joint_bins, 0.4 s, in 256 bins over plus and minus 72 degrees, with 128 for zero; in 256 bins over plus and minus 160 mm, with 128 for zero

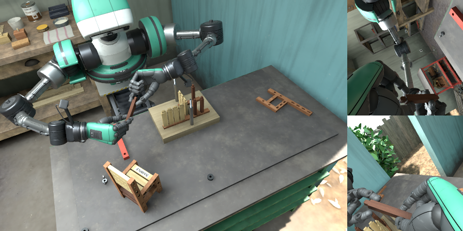R joints 93 54 -68 92 144 -49 17, 551 -60 251, -42 85 -32, 89 46 5, 3, tips 15 33 124, 16 56 126, 6 45 63, -10 43 56, -22 42 51. L joints -62 133 92 95 161 -56 -144, 519 -15 290, 48 -81 -32, 87 49 6, 8, tips 15 -30 125, 15 -63 126, 7 -43 74, -10 -40 66, -22 -39 60. Torso joints 165. Base. Camera 1126 -80 843, -64 21 -74, 40 91 -9

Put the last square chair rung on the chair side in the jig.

128 128 128 128 128 128 128 0 128 128 128 128 128 128 128 128 128 128 128 128 128 128 128 128 128 128 128 128 128 128 0 128 123 128 128 133 128 128 128 128 128 128 128 128 128 128 128 128 128 128
